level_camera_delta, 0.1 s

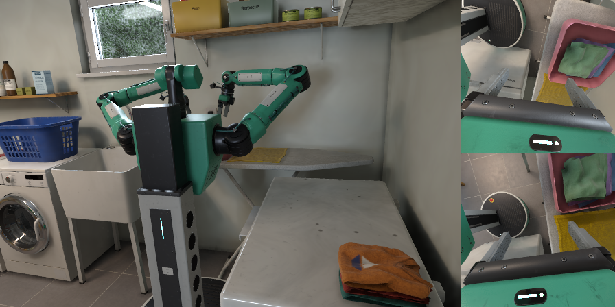R -61 247 1676, -27 96 9, 29 -1 96, 110. L -264 252 1738, 24 97 -7, 27 0 96, 110. Base. Camera 551, -2 26 97, 100 6 0

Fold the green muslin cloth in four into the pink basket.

done
